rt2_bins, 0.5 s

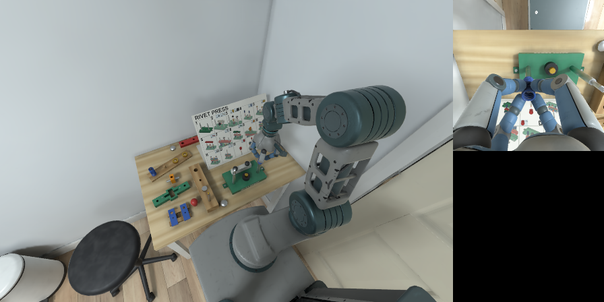R 340 -233 165, 2 0 -100, 72 69 2, 19, tips 0 -19 157, 19 0 157, 0 19 158, -20 0 157. Base. Head -28 52. Camera 7 128 794, 54 -29 -79, -47 -88 0

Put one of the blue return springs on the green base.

0 128 128 103 128 128 128 248 128 128 128 128 128 128 128 128 128 128 128 128 128 128 128 128 128
